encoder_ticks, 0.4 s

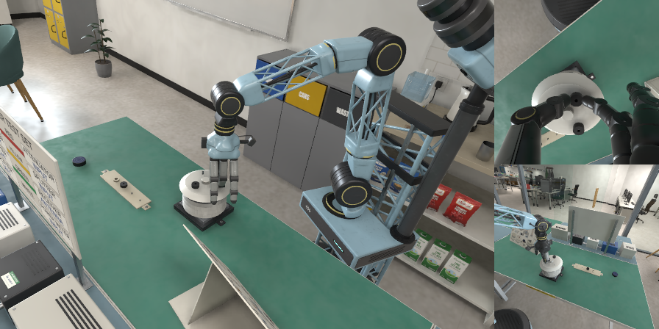R joints 25 3 17 111 -1 66 -85, 564 -76 154, 0 0 -100, 21 98 0, 19, tips 0 -23 175, 30 97 176, 0 19 178, -30 98 175. Torso joints 291. Base. Camera 904 725 826, -39 -72 -57, -91 40 12
2331,2082,2241,3309,2035,2799,1076,19,0,-23,175,30,97,176,0,19,178,-30,98,175,291,0,0,2048

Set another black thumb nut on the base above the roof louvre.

2311,2081,2221,3310,2034,2800,1509,3,0,-14,173,30,97,176,0,6,173,-30,98,175,291,0,0,2048
